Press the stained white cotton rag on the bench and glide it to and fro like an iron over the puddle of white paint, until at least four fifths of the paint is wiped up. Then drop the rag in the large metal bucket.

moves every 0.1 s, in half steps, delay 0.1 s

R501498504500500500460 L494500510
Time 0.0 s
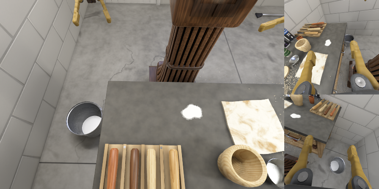C563 R453588364513550414401501486100e473498384 L596580334416543467462497593100e706536393

R509500496500498500460
R526504480502494502460
R550508458502490502471
R572512437505484503500 L495500507
R590516423505480503500
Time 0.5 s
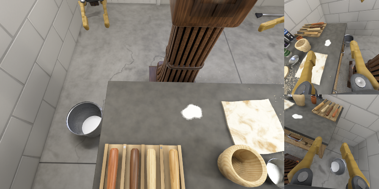C563 R460589357517551416402501481056e479497380 L597580334416543467462497593100e706537393

R599516419505478503500
R602516421505480503500
R604516422505480503500
R604516424505480503500
R607516426505478503500
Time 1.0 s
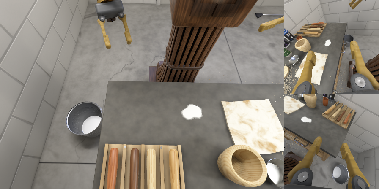C563 R482593339528555421406499466056e499496372 L597580334416543467462496593100e706537393

R607516426505478503500
R609516427505478503500e595514477
R612516431505478503500
R612516433505480503500
R613516437505480503500
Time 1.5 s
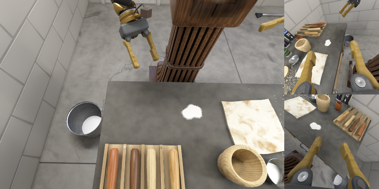C563 R508597321540559430413499450056e519497369 L597580334416543467462497593100e706537393

R616516438505480503500
R618516442505478503500e554520493
R621516445503478503500e525516493
R622514447503478503500e502512491
R620514450503480503500e501518485
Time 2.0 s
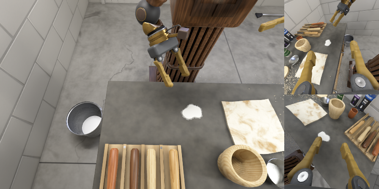C563 R531601310548562438422498438056e531498370 L597580334416543467462496593100e706537393

R622514451505480503500e495526477
R623518453504480501500e504538471
R621522456504478501500e494546460
R619528456504478501500e492558455
R619532456505480503500e482568447
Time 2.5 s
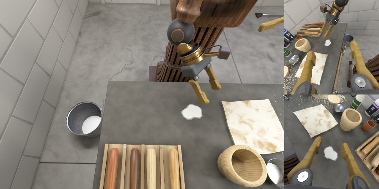C563 R558606299555566449432500426056e532502367 L597580334416543467462496593100e706537393

R616538457505482503500e488580445
R614544459502486502500e490592443
R608552460e502604444
R599558466e505610448
R584560472e506614452
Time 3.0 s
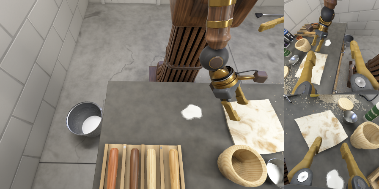C563 R582617289559568456440501420056e534517358 L597580334416543467462496593100e706537393

R563552480
R541540489
R522524499
R510512506500500500500
hold
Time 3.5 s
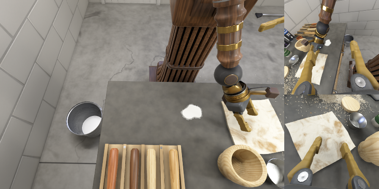C563 R592625284559568456440501420056e536528355 L597580334416543467462496593100e706537393

hold
hold
hold
hold
R497498515
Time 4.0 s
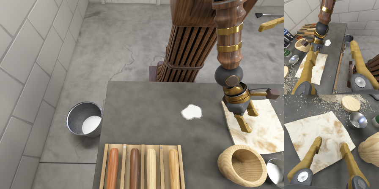C563 R592625284559568456440501420056e536528354 L597580334416543467462496593100e706537393

R497498517
hold
hold
hold
R499502515
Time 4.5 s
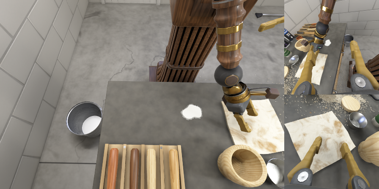C563 R592625284559568456440501420056e536528354 L597580334416543467462496593100e706537393

R499516513
R498534511
R500542510
R500536510
R501524512
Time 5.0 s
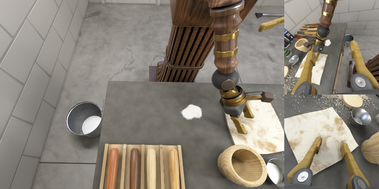C563 R592631284559568456440501420056e536533353 L597580334416543467462496593100e706537393

R499516515
hold
hold
hold
R499502515
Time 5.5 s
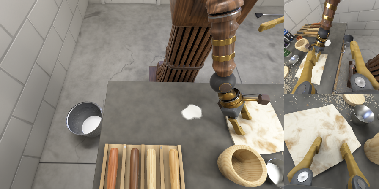C563 R592633284559568456440501420056e536535353 L597580334416543467462496593100e706537393

R499504515500500498490
R499504515500500498490
R499504515500500500490
R499504515500500500490
R499504516500500500490
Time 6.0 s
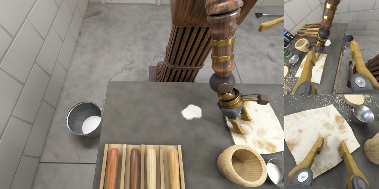C563 R591633283559568456440500420037e536535353 L597580334416543467462496593100e706537393

R499504516500500500490
R499504516502500500490
R499504516502500500490
R499504516500500500490
R499502516500500500491
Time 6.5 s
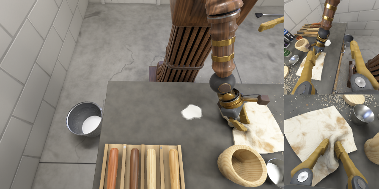C563 R591634283559568456440501420013e536536353 L597580334416543467462496593100e706537393

R499502516500500500492
R499502515500500500495
hold
hold
hold
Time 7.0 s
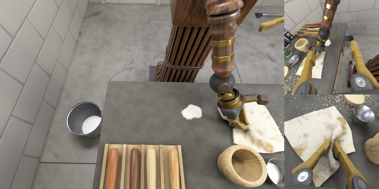C563 R591634283559568456440500420004e537536353 L597580334416543467462496593100e706537393

hold
R499498516
R496488517
R486474519
R469446525e469468500
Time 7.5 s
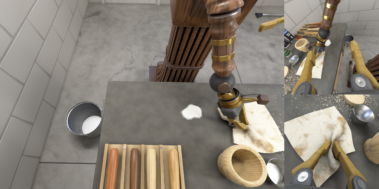C563 R591633284559568456439500420004e536534353 L597580334416543467462496593100e706537393

R450426535502498502500e458444505
R431428552503498503500e449434509
R420444566505498505500e447438511
R410468575505498505500e449452511
R403486574506498507500e446468505
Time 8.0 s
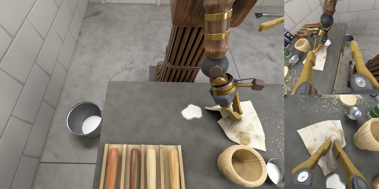C563 R576620292556570457439500420004e528516357 L597580334416543468463496593100e706537393

R395496563e438484499
R390502550505498505500e429496495
R384504531503498505500e422508490
R383512517503498505500e421522486
R387528506e426542479
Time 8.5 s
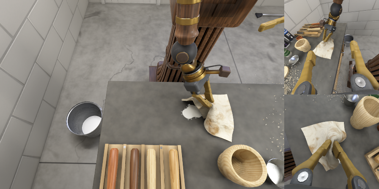C563 R549620300554574459440499420004e515510359 L597580334416543467462496593100e706537393

R398548501e437562473
R420562501e454574469
R445562502500502502500e473576469
R468548503
R482532504
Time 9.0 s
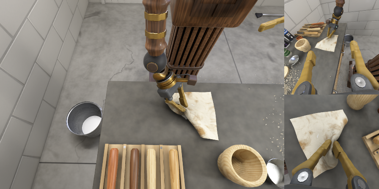C563 R535631299553575460440500420004e503520355 L597580334416543467462496593100e706537393

R491518506
hold
hold
hold
hold
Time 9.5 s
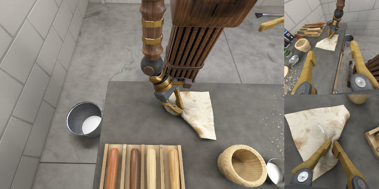C563 R534634299553575460440499420004e503521355 L597580334416543467462496593100e706537393

hold
hold
hold
hold
hold
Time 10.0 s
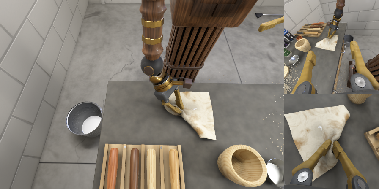C563 R534634299553575460440499420004e503521355 L597580334416543467462496593100e706537393

hold
hold
hold
hold
hold
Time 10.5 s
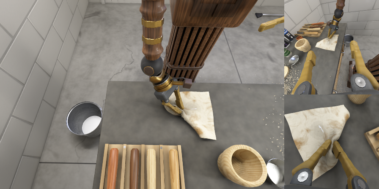C563 R534634299553575460440499420004e503521355 L597580334416543467462496593100e706537393

hold
hold
hold
hold
hold
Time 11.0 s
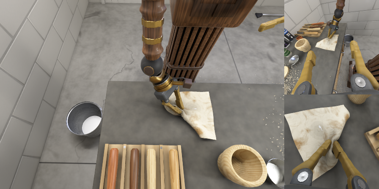C563 R534634299553575460440499420004e503521355 L597580334416543467462496593100e706537393

hold
hold
hold
hold
hold
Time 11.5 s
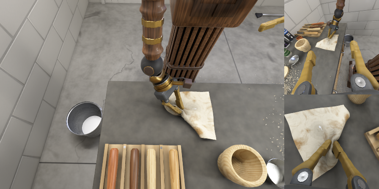C563 R534634299553575460440499420004e503521355 L597580334416543467462496593100e706537393

hold
hold
hold
hold
hold
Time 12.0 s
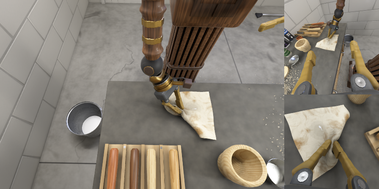C563 R534634299553575460440499420004e503521355 L597580334416543467462496593100e706537393

hold
hold
hold
hold
hold
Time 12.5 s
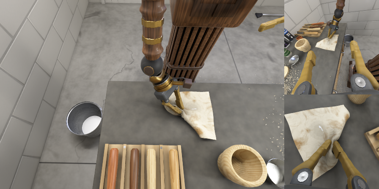C563 R534634299553575460440499420004e503521355 L597580334416543467462496593100e706537393

hold
hold
hold
hold
hold
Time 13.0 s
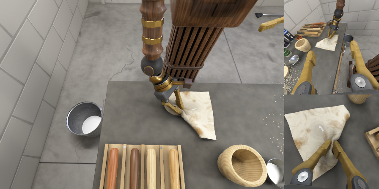C563 R534634299553575460440499420004e503521355 L597580334416543467462496593100e706537393

hold
hold
hold
hold
hold
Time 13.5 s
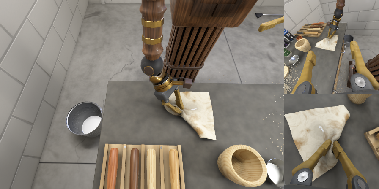C563 R534634299553575460440499420004e503521355 L597580334416543467462496593100e706537393

hold
hold
hold
hold
hold
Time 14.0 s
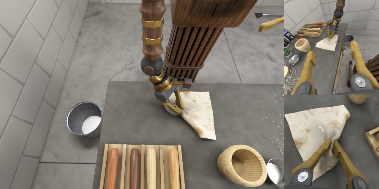C563 R534634299553575460440499420004e503521355 L597580334416543467462496593100e706537393

R487500499
R471502490
R457504489
R454502494
R478502501
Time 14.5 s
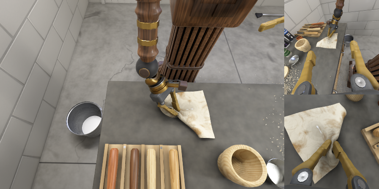C563 R528634297553575460440500420004e500523355 L597580334416543467462496593100e706537393

R509504506
R551504509
R585504513
R592504511
R581504505
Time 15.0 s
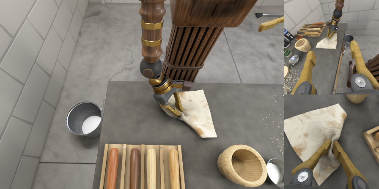C563 R539634297552575460440499420004e505522354 L597580334416543467462496593100e706537393

R541504499
R494504493
R445504491
R406504491
R396504502
